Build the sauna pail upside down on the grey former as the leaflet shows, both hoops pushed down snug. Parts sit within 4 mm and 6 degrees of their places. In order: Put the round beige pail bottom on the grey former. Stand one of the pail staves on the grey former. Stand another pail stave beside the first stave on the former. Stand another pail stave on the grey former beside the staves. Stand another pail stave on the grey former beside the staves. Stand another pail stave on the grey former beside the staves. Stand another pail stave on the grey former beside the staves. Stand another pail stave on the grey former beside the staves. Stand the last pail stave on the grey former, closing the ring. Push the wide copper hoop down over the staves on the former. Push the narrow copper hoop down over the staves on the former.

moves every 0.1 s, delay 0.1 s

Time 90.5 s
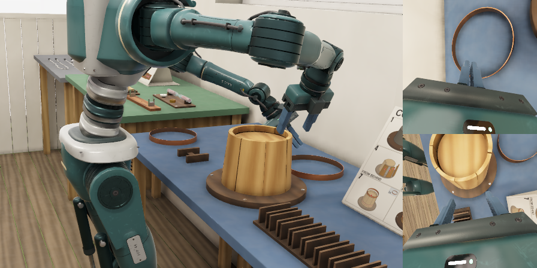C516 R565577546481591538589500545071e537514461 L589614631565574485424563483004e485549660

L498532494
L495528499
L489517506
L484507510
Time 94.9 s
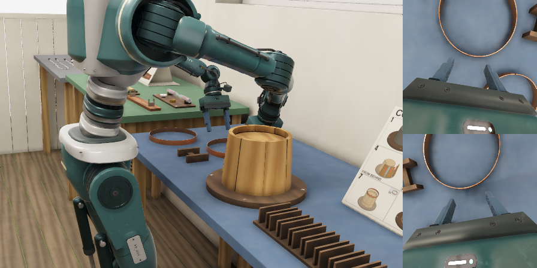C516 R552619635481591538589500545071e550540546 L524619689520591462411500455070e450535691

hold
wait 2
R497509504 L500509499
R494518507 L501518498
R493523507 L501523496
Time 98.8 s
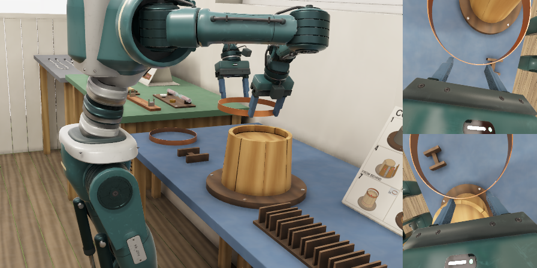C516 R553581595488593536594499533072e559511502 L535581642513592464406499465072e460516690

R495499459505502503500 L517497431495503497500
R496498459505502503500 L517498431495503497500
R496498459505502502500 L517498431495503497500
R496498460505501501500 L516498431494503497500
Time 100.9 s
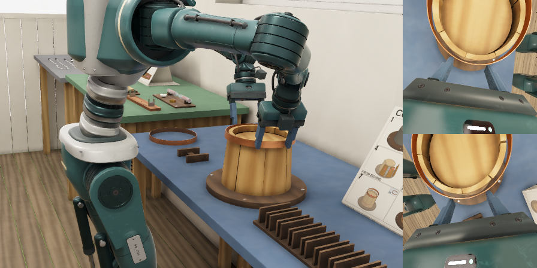C516 R554594552491592537597500522073e539516464 L541594601508593463403499476072e486522672

R492534514 L505533483
R492534514 L504533483
R493533514 L504533483
R493530514 L504529483
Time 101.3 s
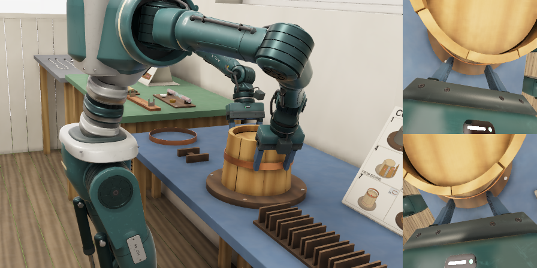C516 R554609552491592537597500523073e542521468 L541610601508592463403499476072e487531669

R493525515 L504524484
R493518515 L504517484
R493511514 L504511483
R493504513 L505504482
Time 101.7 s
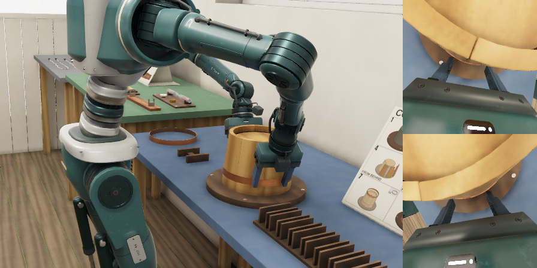C516 R554618552491592538597500523073e544524471 L541618601509592463403499475072e486536667

hold
L505499482
hold
R494499512 L505499484
R496498504e500499500 L502498491
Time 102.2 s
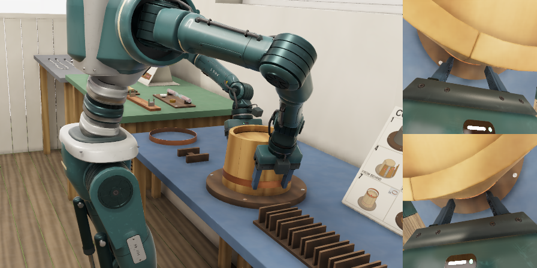C516 R554618552491592538597500523073e544524471 L541619601509592462403499476072e486536667

R498495496e496496494 L500495500
R499482490e490490485 L499482506
R502468485 L497467512
R503455487 L497455513
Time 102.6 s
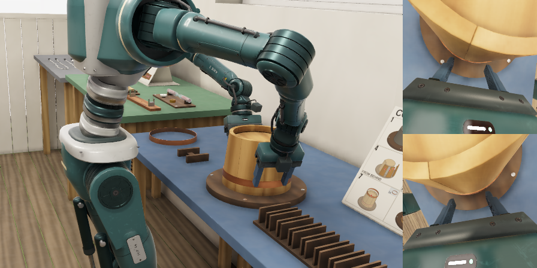C516 R554611548489591541597500525070e540521465 L540612603510591459403500475070e483533672

R503449490 L498448511
R503446492 L498446510
R502446493 L497445511e492468512
R497449500 L492449517
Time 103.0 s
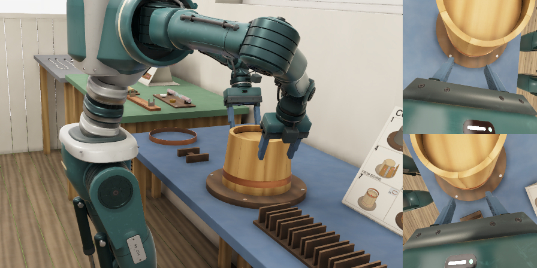C516 R555589544489591541597500525070e531516457 L539590608511590459403500475070e479521678

R491455511 L487455525
R482471529e514492511 L480472537
R473487545e528492527 L473487546
R469497553e538494540 L469498551
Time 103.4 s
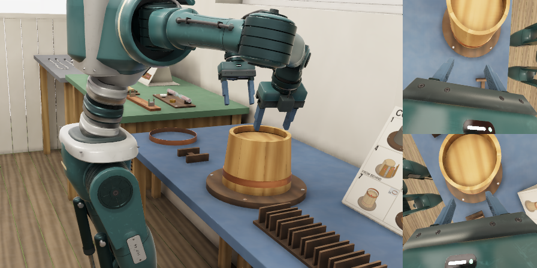C516 R549576555490591541597500525070e536513461 L532576622511590459403500475070e466513688

R468500554e539494548 L469501552501500501500
R468500553 L469501551
R469500553500500501500 L469501551
R468501553 L468501551
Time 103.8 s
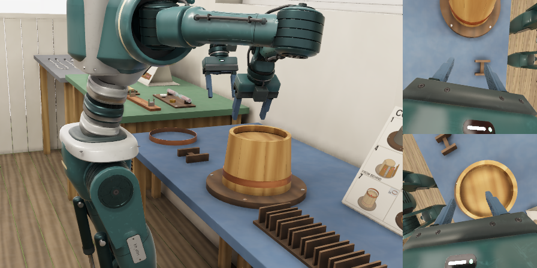C516 R536576578489591540597500525070e552511482 L519576643511591459403500475070e445514695

R469501554e523499567 L468501551
R469501553e516499569 L468501551
R469500553e509500570 L469501551
R469500554e503501569 L469500551
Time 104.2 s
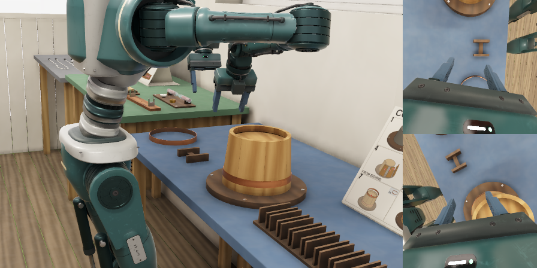C516 R523577601489591541597500525070e560511511 L506577665511590459403500475070e427515696

R470500554500499500500 L468500551
R470500554 L468501550500500501500
R469501553 L468501550
R470501553 L469500550
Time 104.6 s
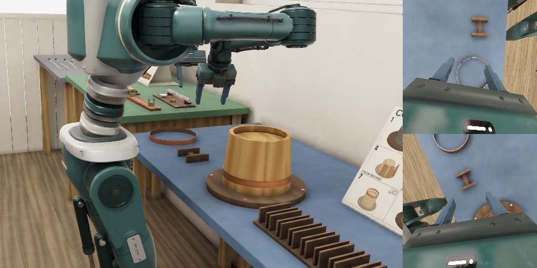C516 R510577624489591540597501526070e557513539 L494577686511590459403500475070e415514695

R472500552e478503554 L470500547
R477500543e478501544 L475501539
R483500531 L482500529
R492499516 L491500515
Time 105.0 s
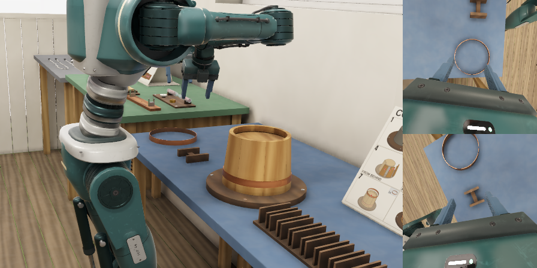C516 R500577641489591540597500526070e550514555 L484577702511590459403501475070e411515694

hold
R501500501 L500500500
hold
hold
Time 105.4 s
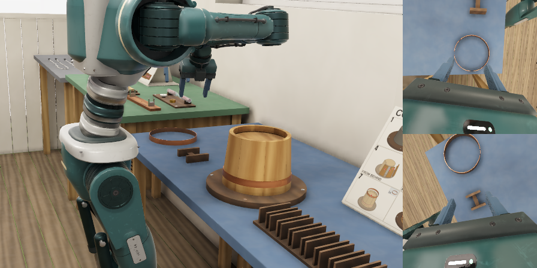C516 R499577643489591541597500526070e547514559 L483577704511590459403500475070e411515694

hold
B500504500
B501512500
B502521500
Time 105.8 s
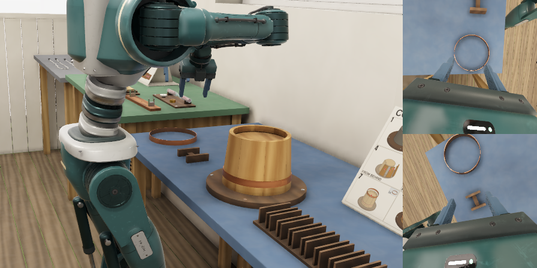C516 R499577645489591541597500526070e547514561 L482576706511591459403500475070e410515696

B502527500
B502530499
B503531499
B503529500
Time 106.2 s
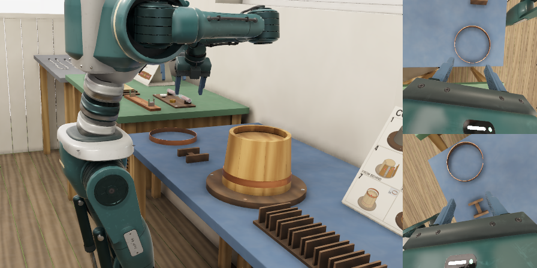C516 R494577655489591541597500526070e543514569 L478577716511591459403500475070e407515704

B502524500
B501516500
B501508500
L501499498
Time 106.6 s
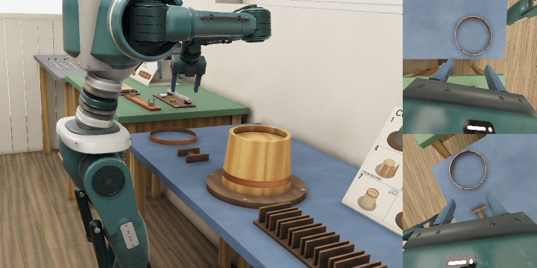C516 R491577663489591541597500526070e539514579 L475577725511590459403500475070e403515714

R501500499
hold
hold
hold
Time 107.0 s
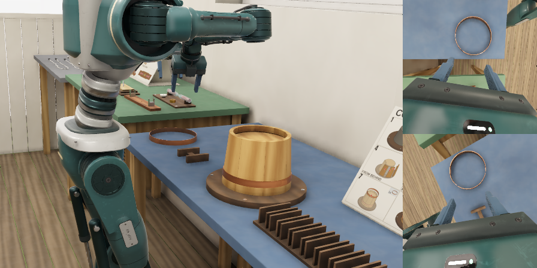C516 R491577663489591541597500526070e539514579 L475577724511591459403500475070e403515714

hold
R499513501 L500514499
R498528501 L499528498
R497540502 L499539497
R498544502 L500543496
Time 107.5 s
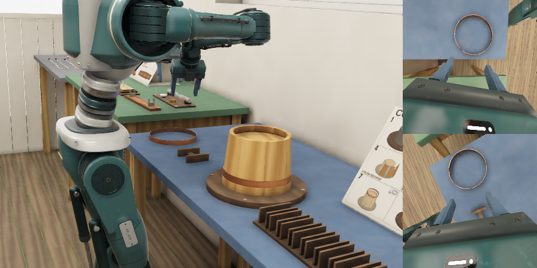C516 R491584663489591541597500526070e538520580 L475584724511591459403500475070e404517714

R498546502 L500546495
R497546502 L499547495
R497546502 L499546496
R497544502 L499544496
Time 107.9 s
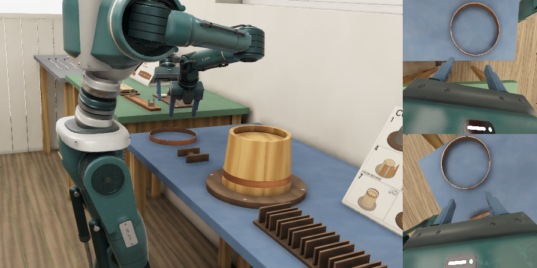C516 R490601664489591541597500526070e536529582 L475601722511590459403500474070e408520715

R498536502e490519504 L499537497
R499527502 L499528498
R499515501 L499516499
R500507500 L500507499
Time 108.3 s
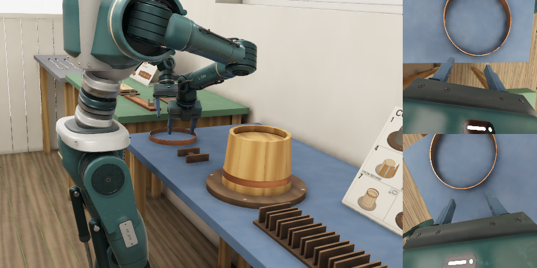C516 R489617665489591541597500526070e531538584 L474617721511590459403500474070e413526715

R500502500
hold
hold
hold
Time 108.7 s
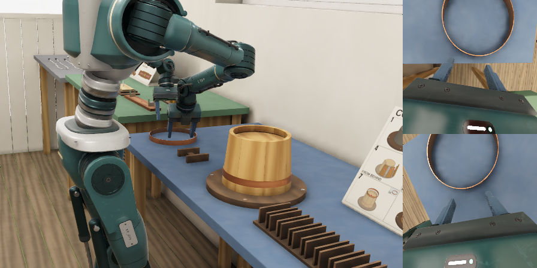C516 R489619665489591541597500526070e531539584 L474618720511591459403500474070e413526715

hold
R498509504 L500509497
R497518508 L500518495e510505501
R497522508 L500523494500501500500
R499520506 L502520496
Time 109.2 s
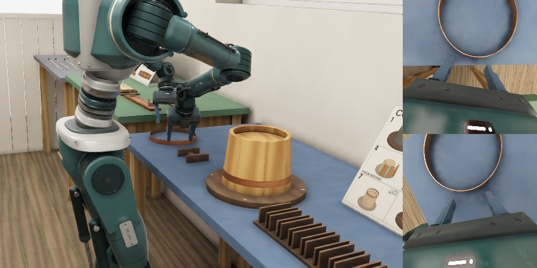C516 R488625668489591541597501526070e527543586 L475624719511591459403500475070e416528715

R498513507 L502513493
R497506509 L503505491
R497501510 L502502489
R497501510 L502502489
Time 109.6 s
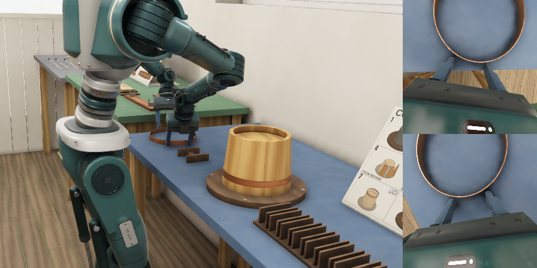C516 R487628671489591540597500526070e523545588 L475628716511591459403501475070e417530715

R497502511 L503503489
R496502514 L505503485
R495502514 L506503484
R495502513
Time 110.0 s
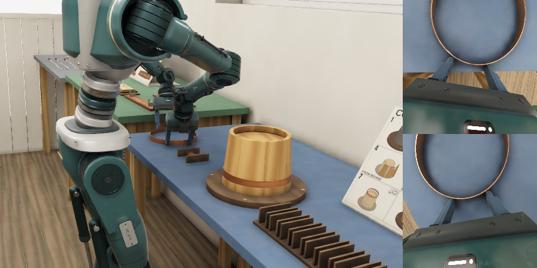C516 R487628672490592538597500526072e522545589 L475628716511592463404501474072e417529715

hold
hold
R495490513 L506491484
R495476513 L506477484
R495458513 L505461485
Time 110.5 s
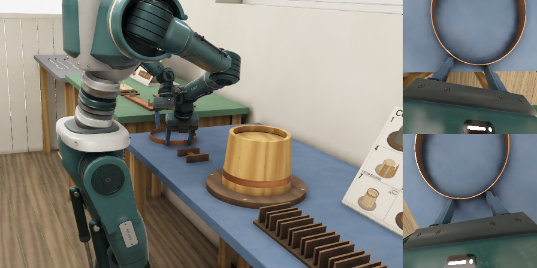C516 R487627672490592537597500526072e523543590 L475626716511592463404501474072e414527715

R494447512e511471504 L504453484
R494444512 L505450484
R495444513 L505450485
R495444513 L505450485
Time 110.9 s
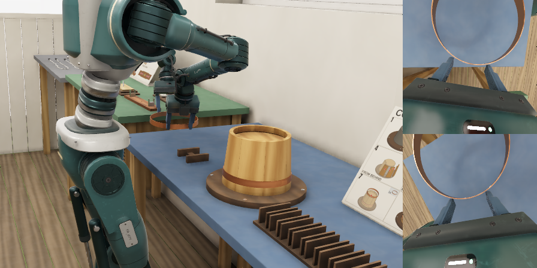C516 R487608672490593537597500526072e529531590 L475606716511592463403501474072e406520714

R496444511 L506450483
R499447504 L510452476
R505451495 L516456467
R512463483505501502500 L524468455
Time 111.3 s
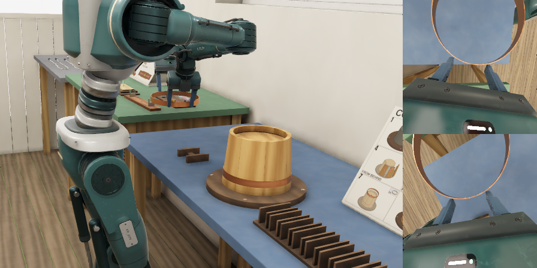C516 R488590671491593536597500525072e532522588 L476588714511592463403501474072e402517714

R517475473505502502500 L530481446495502499500
R520487468 L534492440e526498507
R521493466506502502500 L535498438495502498500
R521496465 L536500437494502498500
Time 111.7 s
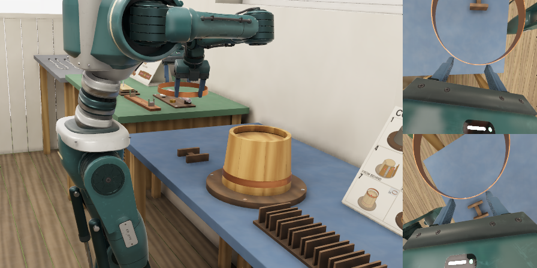C516 R498580653492593536597500523072e545515569 L486579697509593463403500477072e410515715

R521496465506501502500e518496453 L535500437494502498500
R521496466505501502500 L535500437495502498500
R521496466 L535500437
R521496466506500501500 L535500436494501498500
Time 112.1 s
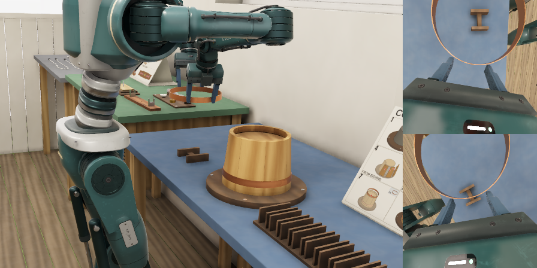C516 R508580634492593537598500519073e551513547 L498580678508593463402500480072e425516716

R521496466506500501500 L535499436494501498500e549503495
R521496467506500501500 L535499436494501498500e550501492
R521496467506500501500 L535499436494501498500e552501488
R521496467506500501500 L534499435
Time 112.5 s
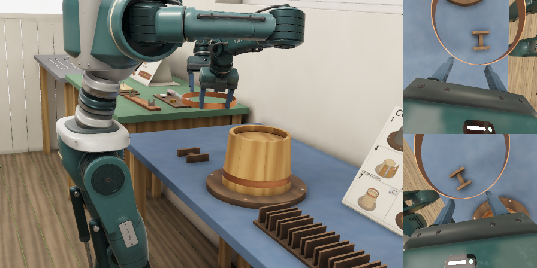C516 R519581614494593537599500517073e551512522 L510580659506593463401499483073e445516713

R521497467506500501500e485501445 L534498434494500498500
R522497468e481500447 L535497434494500497500
R522497468507500501500e476501447 L534497434494500497500
R522496468 L534498434494500498500
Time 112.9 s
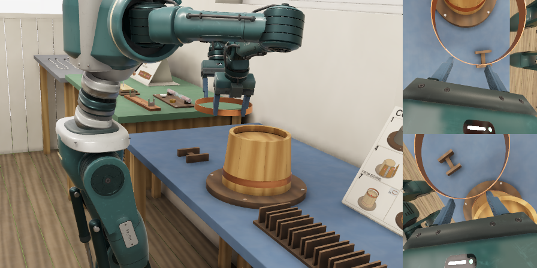C516 R530581594494593536599501514073e542512498 L522580640505593463401499486073e464516704

R522497468506500500500 L533498433493500498500
R522498468506500500507 L533498433493500498500
R522498469506500500500 L533497433493500498500
R522498468506500500500 L532497432493500498500
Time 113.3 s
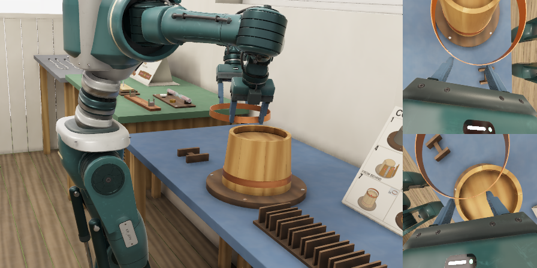C516 R541581574495593537599501511073e527514480 L534581621503593463401499488073e481518689

R521498470506500499500 L530497433493500498500
R517498478 L525497441
R511498488 L518497452493499498500
R504498500505499500500 L511497463493499498500
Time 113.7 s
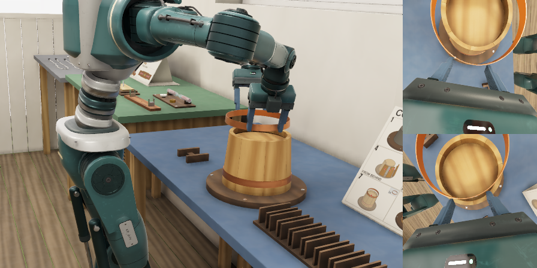C516 R551581557495592538600501510073e516515471 L545581604503593463400499490073e491519674

R499498509 L506496472
hold
R495497515
hold
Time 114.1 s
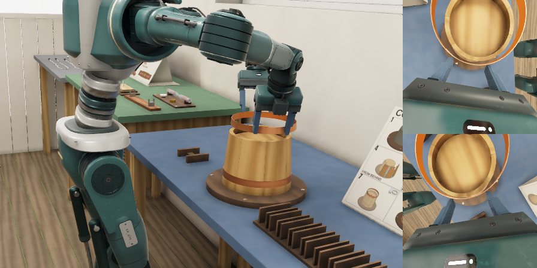C516 R552581554496593537600501509073e515515471 L547581601503593463400500491073e492520672

hold
L501497479
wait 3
R491504514 L497503478
R488511513 L494510476
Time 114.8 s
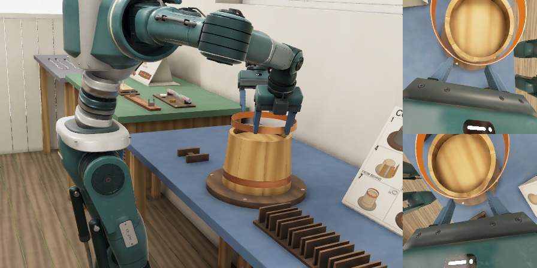C516 R552581554496593537600501509073e515515471 L547581601503593463400500491073e492520672

R488518514 L494517477
R492521515 L498521478
R494526516 L500526479
R495527516 L501527479
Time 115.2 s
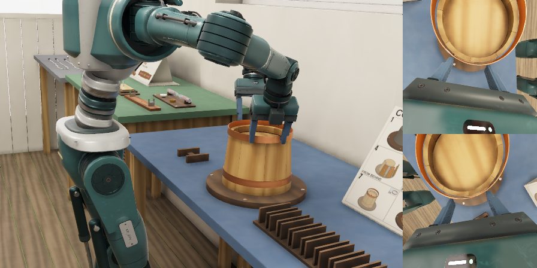C516 R550590553496593537600501509073e516516471 L545590600503593463400500491073e491525671

R494522516 L500521479
R495513516 L500512479
R494505516 L500504479
hold
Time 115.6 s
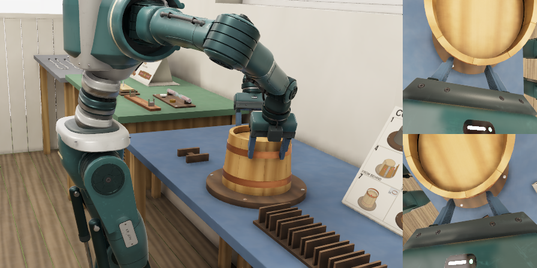C516 R550599553496593538600501509073e518517473 L545599600503593463400500491073e491529670

hold
R496497507 L500497488
R497495499505498500510 L499495496494499499503
R498487490504499500503 L498486505
